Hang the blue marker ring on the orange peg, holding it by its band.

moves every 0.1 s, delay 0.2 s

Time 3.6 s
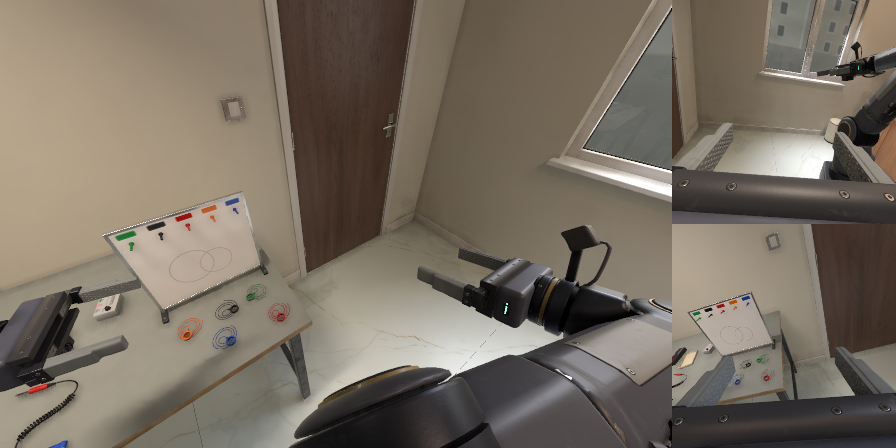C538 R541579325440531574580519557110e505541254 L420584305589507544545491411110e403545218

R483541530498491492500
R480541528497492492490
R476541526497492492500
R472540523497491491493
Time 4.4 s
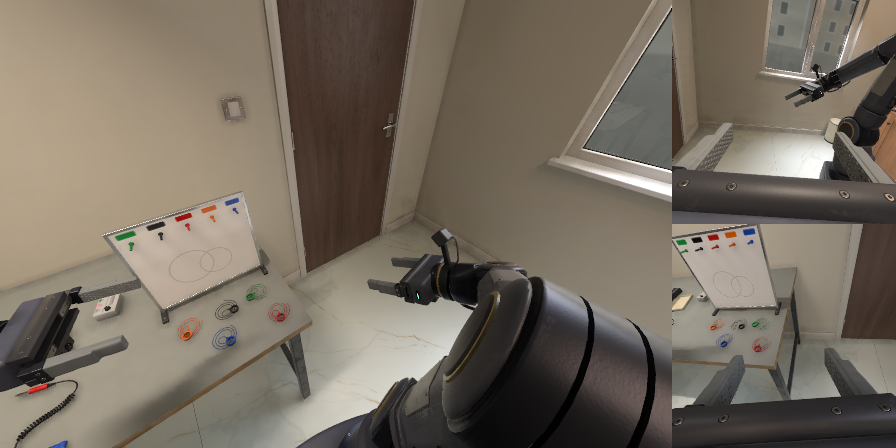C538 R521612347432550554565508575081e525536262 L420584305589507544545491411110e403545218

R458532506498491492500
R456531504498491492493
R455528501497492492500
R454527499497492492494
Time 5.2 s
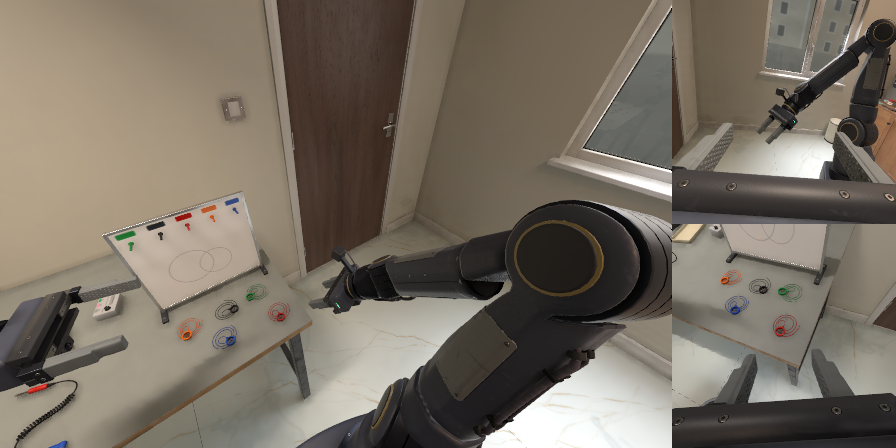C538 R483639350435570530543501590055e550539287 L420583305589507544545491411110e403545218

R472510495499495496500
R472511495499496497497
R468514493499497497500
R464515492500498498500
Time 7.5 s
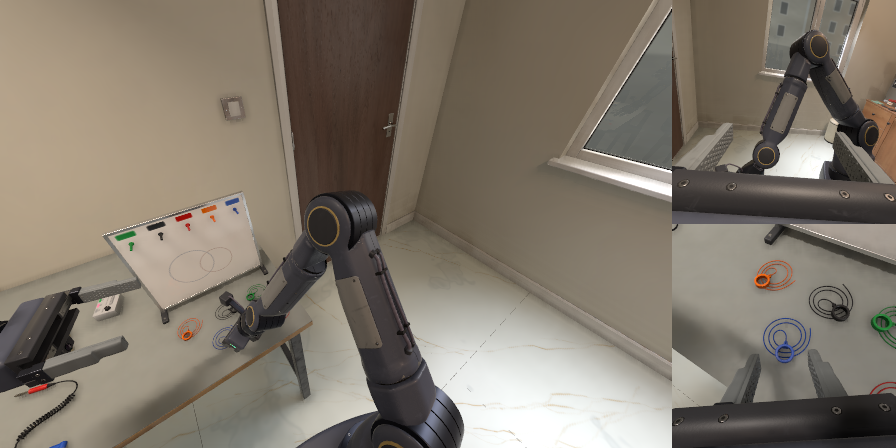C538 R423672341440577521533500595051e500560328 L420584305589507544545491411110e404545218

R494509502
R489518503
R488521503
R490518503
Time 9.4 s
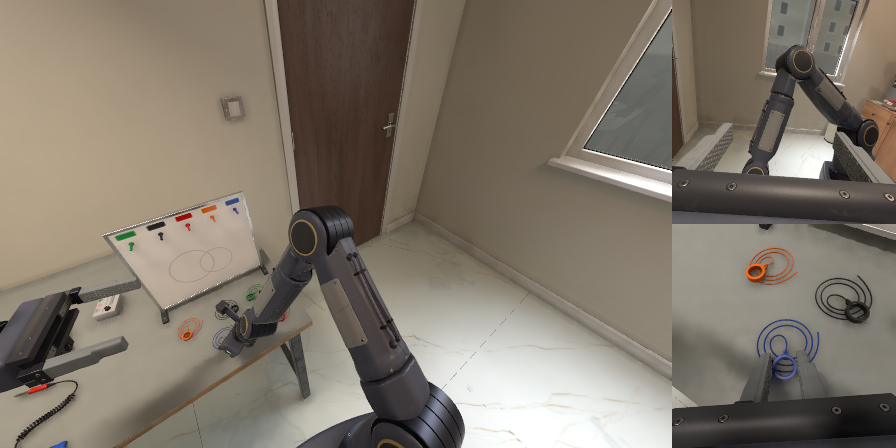C538 R416684343440578521534500594027e491571334 L420584305589507544545491411110e404545218

R501463500516482495500
R501461501519479494500
R501461502520479493500
R502460504521478493500
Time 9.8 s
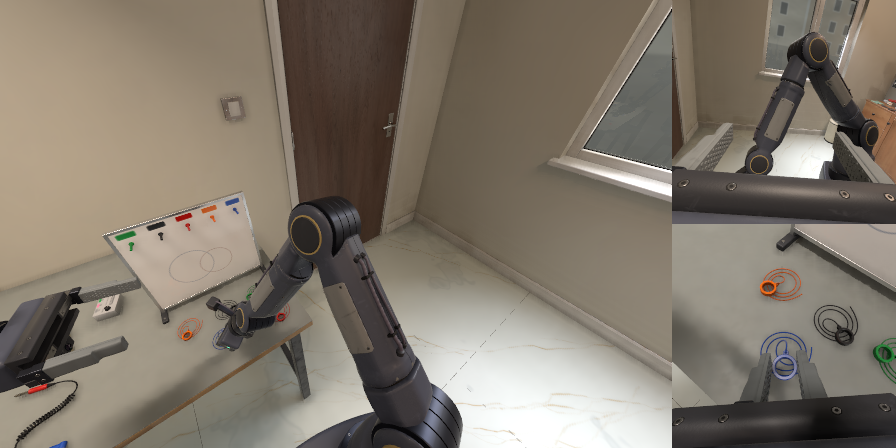C538 R416671343440577523517484597027e493560325 L420584305589507544545491411110e404545218

R503460506521478493500
R503461508521479493500
R503461510521479492500
R504463512521479492500
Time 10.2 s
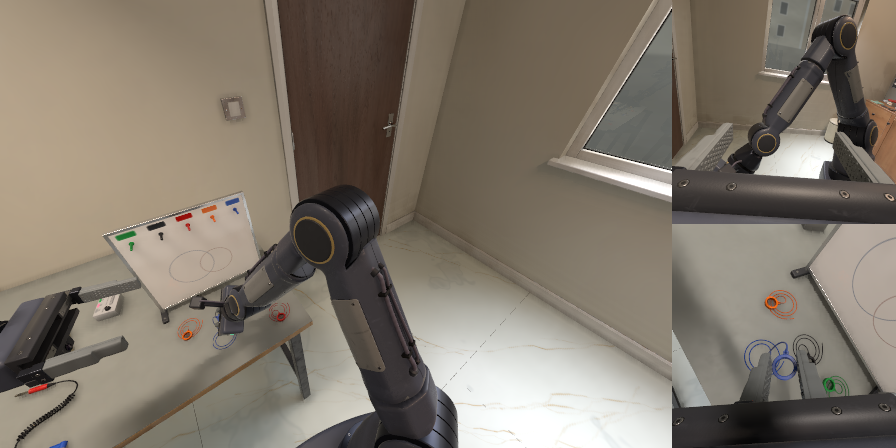C538 R417654345439575526482455588027e498549312 L420584305589507544545491411110e404545218

R504464514521479492500
R504466517520480492500
R503467520520479491500
R503469523521479491500
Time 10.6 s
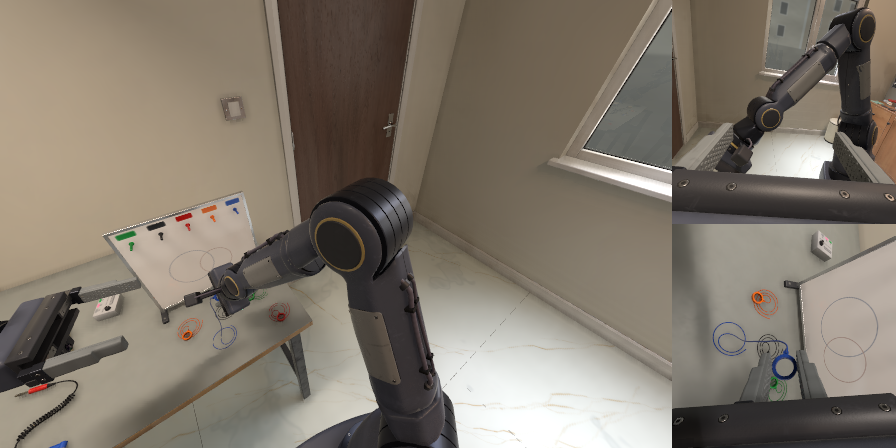C538 R418638350439573531451435558027e506543305 L420584305589507544545491411110e403545218

R502470525521480491500e517502512
R501473527520480491500e514504516
R500476530520480490500e509506517
R497478533521480490500e505508519
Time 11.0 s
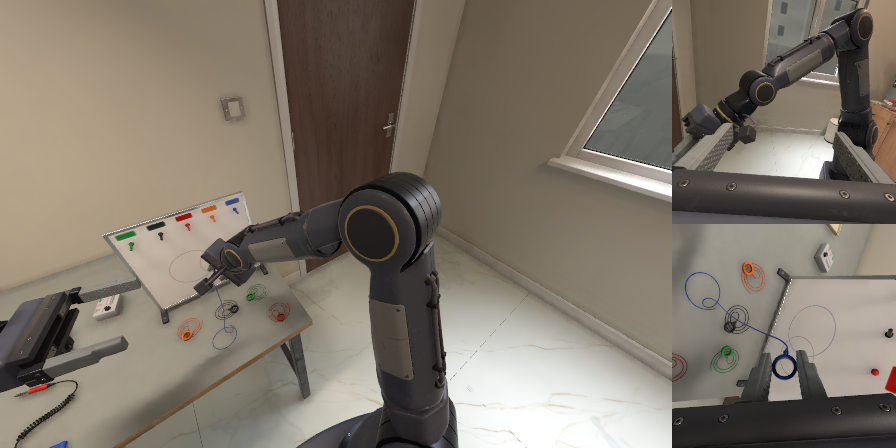C538 R419624360439571534429431517027e514542307 L420584305589507544545491411110e403545218

R495481534521481490500
R493485533520481490500
R490488532519482491500
R489491527513489494500
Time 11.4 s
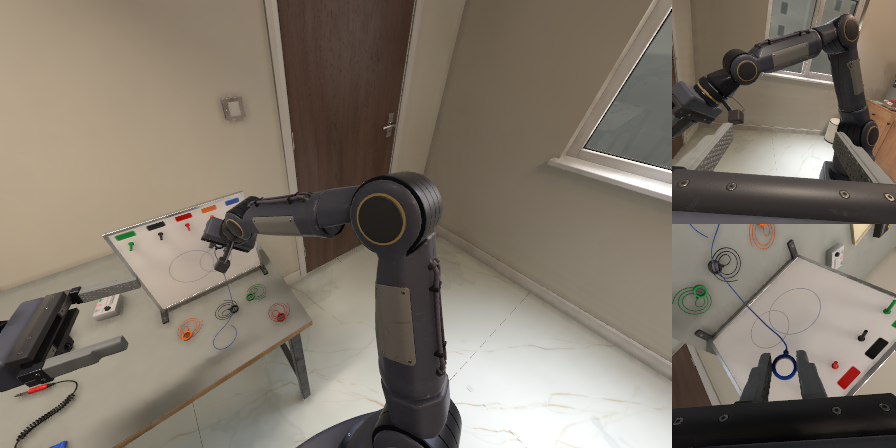C538 R417615374439570538421444475027e516546315 L420583305589507544545491411110e403545218

R490494519506495497500
R495496510
hold
R501499499
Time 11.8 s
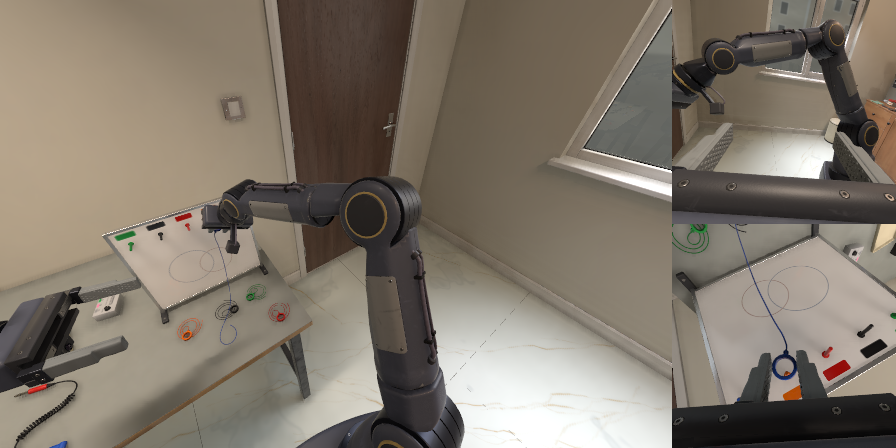C538 R412611386439568540423460451027e513551322 L420584305589507544545491411110e404545218

hold
hold
hold
R497500504
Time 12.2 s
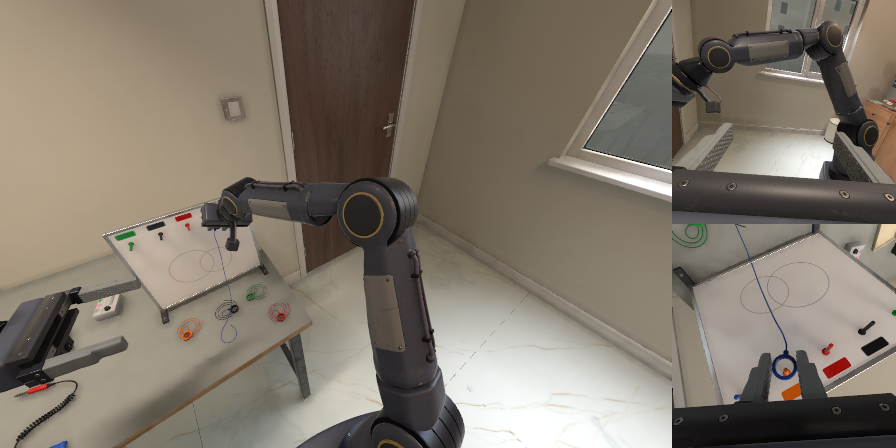C538 R412611387439568540423460451027e512551323 L420583305589507544545491411110e404545218

R494501509
R492501512501500501500
R492501512
R493502511
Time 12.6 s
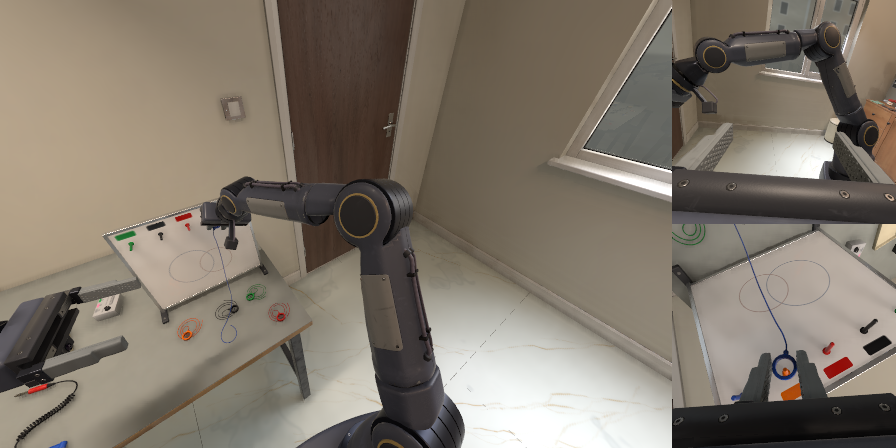C538 R410612389439569540423460451027e511553325 L420583305589507544545491411110e404545218

R493502511
R494503509
R495504506
R498502503
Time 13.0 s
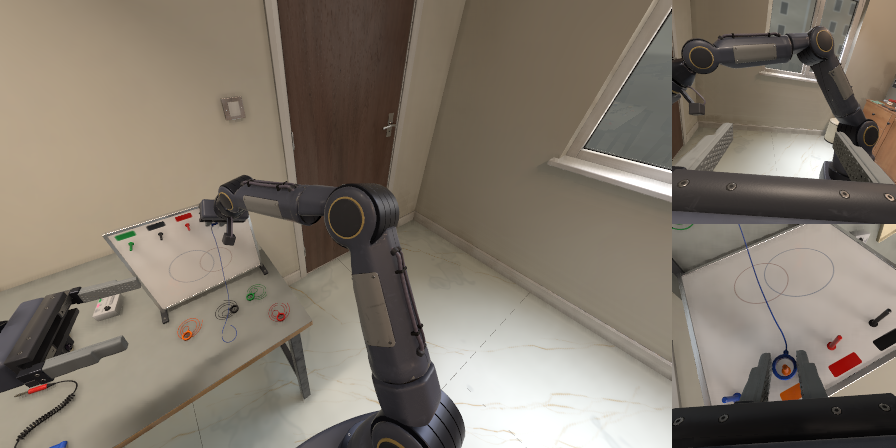C538 R407613394439568541423460450027e507557328 L420583305589507544545491411110e404545218

hold
hold
R501499500500500500524
hold
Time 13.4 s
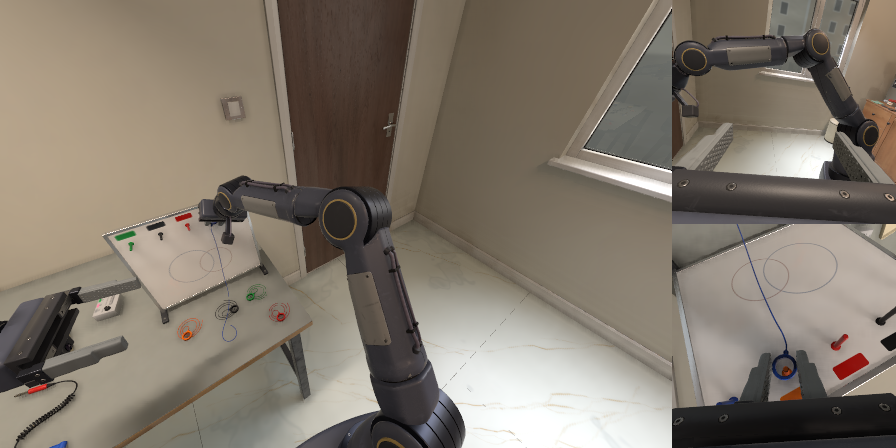C538 R405614396438568541423460450027e505558329 L420583305589507544545491411110e404545218

hold
R501499499
hold
hold
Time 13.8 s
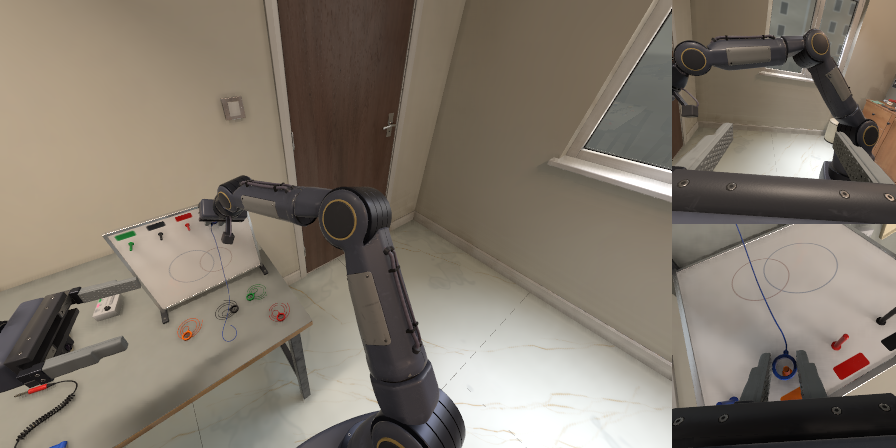C538 R405614396439568540423460450027e505558329 L420583305589507544545491411110e404545218

hold
hold
hold
hold
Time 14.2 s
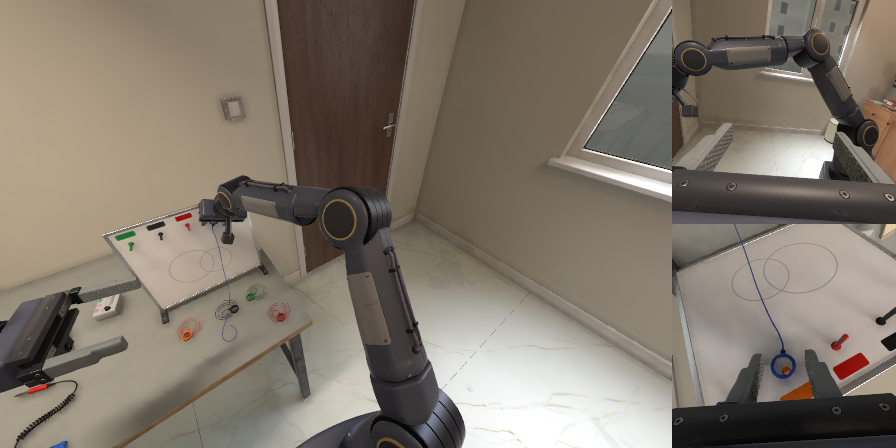C538 R405614396438568541423460450050e505558329 L420583305589507544545491411110e404545218

R502499498
R508498491
R516495482500500500540
R524488474500500500540
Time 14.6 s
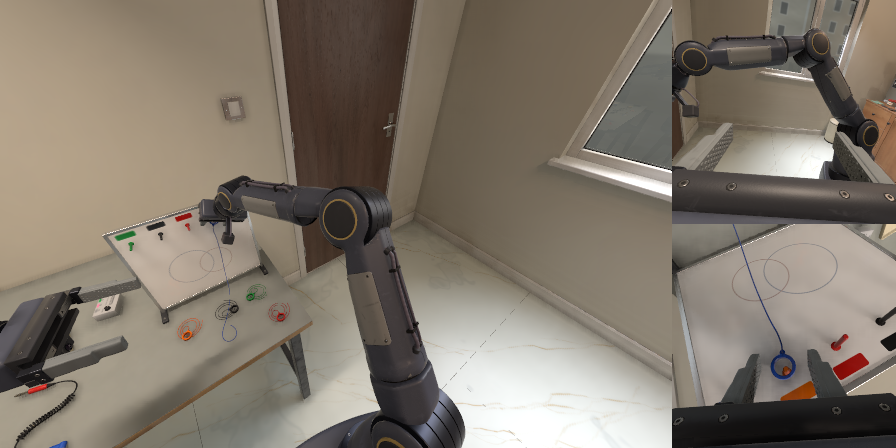C538 R406614396438568541423460450051e505558329 L420584305589507544545491411110e404545218

R530481469500500500540
R533476471500500500540
R532473474500500500540
R525476481499500499531
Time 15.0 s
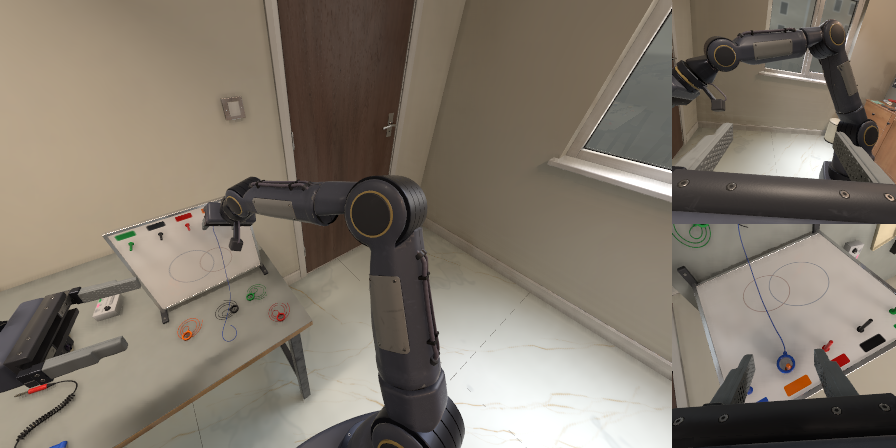C538 R417608385438567541423460450072e515550321 L420583305589507544545491411110e404545218

R518482487
R510490493
R504496497500500500500
hold
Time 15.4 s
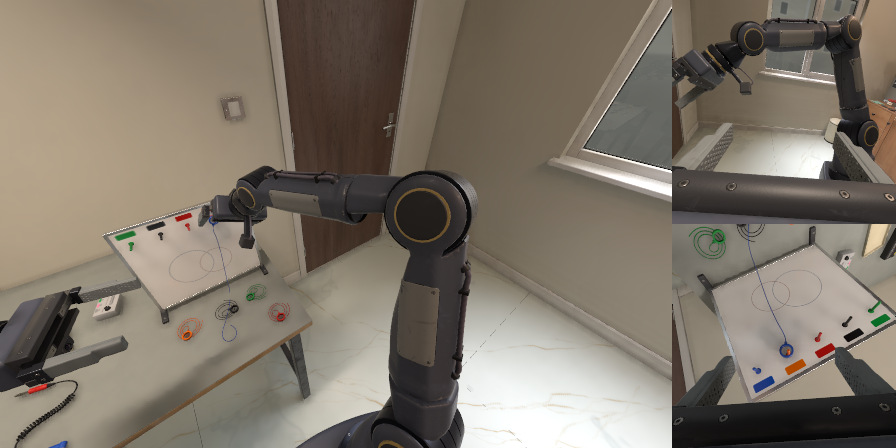C538 R426599377439568540423460451110e526544313 L420583305589507544545491411110e403545218

hold
hold
hold
hold
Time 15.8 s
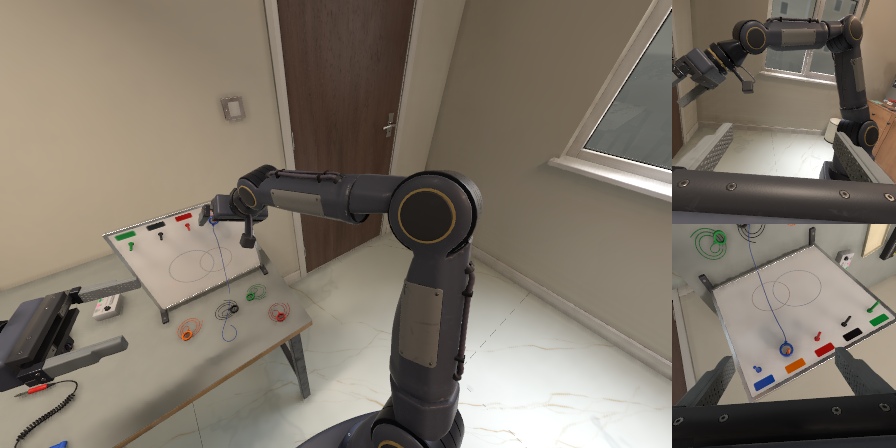C538 R426599377439568541423460451110e527543312 L420583305589507544545491411110e403545218

hold
hold
hold
hold
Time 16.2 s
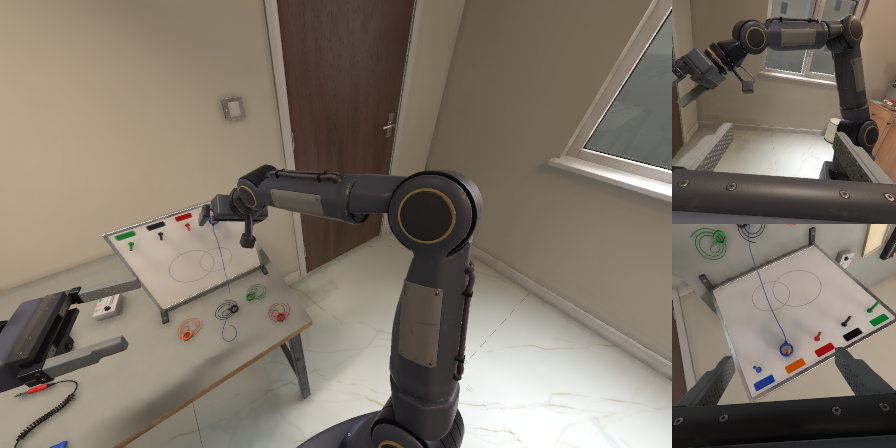C538 R426599377439568540423460451110e527543312 L420583305589507544545491411110e403545218

done
